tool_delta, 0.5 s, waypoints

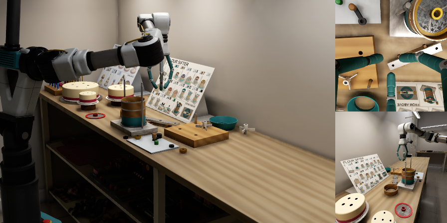R -30 462 2109, -1 100 1, -7 -1 100, 32, tips 0 -22 200, 19 11 200, -19 11 199. Base. Camera 674, 0 26 96, 100 0 0

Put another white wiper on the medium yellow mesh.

R311432590500499494500t500500500i500500500m500500500 B500500500
